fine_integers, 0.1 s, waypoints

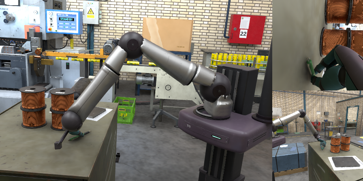R 378 -456 1058, -72 -20 -66, 20 -98 7, 0, tips 14 35 125, 17 53 126, 6 43 65, -10 41 57, -21 40 52. Camera 932 505 1564, -65 -71 -26, -74 67 6
37837,-45558,105793,27293,2409,-12110,0,1352,3515,12469,1672,5324,12601,633,4342,6513,-954,4060,5735,-2114,3984,5228

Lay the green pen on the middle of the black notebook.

35614,-46565,110178,27363,2430,-12046,0,1676,4389,12226,1740,4903,12441,634,4445,6316,-1055,4217,5671,-2131,4129,5152
